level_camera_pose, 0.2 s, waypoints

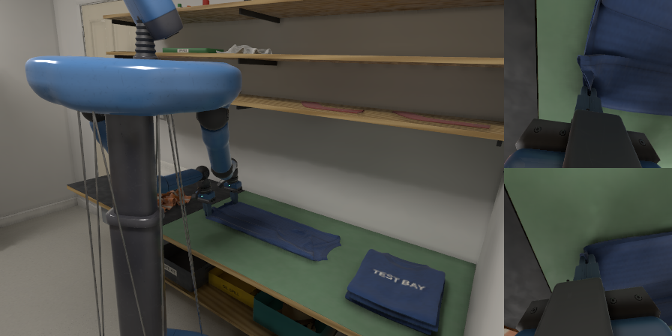R -67 739 1726, 13 99 3, 79 -9 -60, 4. L -197 739 1558, 14 99 4, 79 -9 -60, 4. Base. Camera 758, 1 30 96, 100 -4 0
R483685682513599503579491440004 L451685640514599504579491440004 B500500500

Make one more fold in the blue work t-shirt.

R477676686514599503579491439000 L445676644513599503579491439000
